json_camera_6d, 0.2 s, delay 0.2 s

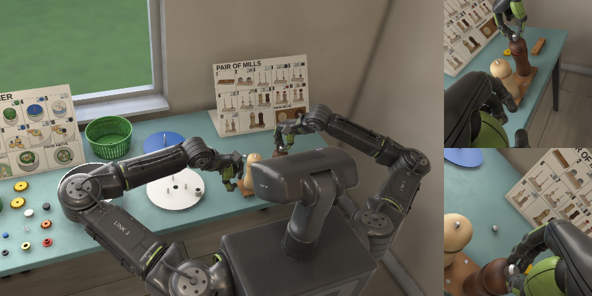R 209 -4 1352, -6 74 67, -51 -60 62, 9, tips 14 35 124, 23 60 125, 5 58 124, -10 42 56, -22 42 51. L 46 107 1167, 30 81 51, -41 59 -69, 13, tips 18 -27 107, 17 -67 108, 6 -44 74, -10 -40 66, -22 -39 59. Base. Camera 1079, 6 -74 -67
{"right": {"position": [0.209, -0.004, 1.352], "rotation": [-0.860, 0.298, -0.414, -0.506, -0.602, 0.618], "gripper": 0.009, "thumb": [0.014, 0.035, 0.124], "index": [0.023, 0.060, 0.125], "middle": [0.005, 0.058, 0.124], "ring": [-0.010, 0.042, 0.056], "little": [-0.022, 0.042, 0.051]}, "left": {"position": [0.046, 0.107, 1.167], "rotation": [0.863, 0.004, -0.505, -0.409, 0.593, -0.694], "gripper": 0.013, "thumb": [0.018, -0.027, 0.107], "index": [0.017, -0.067, 0.108], "middle": [0.006, -0.044, 0.074], "ring": [-0.010, -0.040, 0.066], "little": [-0.022, -0.039, 0.059]}, "base": [0.000, 0.000, 0.000]}

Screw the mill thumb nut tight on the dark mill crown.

{"right": {"position": [0.208, -0.001, 1.355], "rotation": [-0.950, -0.251, 0.185, 0.305, -0.626, 0.717], "gripper": 0.000, "thumb": [0.016, 0.047, 0.120], "index": [0.022, 0.053, 0.123], "middle": [0.005, 0.053, 0.122], "ring": [-0.011, 0.042, 0.056], "little": [-0.021, 0.041, 0.051]}, "left": {"position": [0.046, 0.107, 1.167], "rotation": [0.863, 0.004, -0.505, -0.408, 0.592, -0.694], "gripper": 0.013, "thumb": [0.017, -0.027, 0.106], "index": [0.017, -0.067, 0.108], "middle": [0.006, -0.044, 0.074], "ring": [-0.010, -0.040, 0.066], "little": [-0.021, -0.039, 0.059]}, "base": [0.000, 0.000, 0.000]}
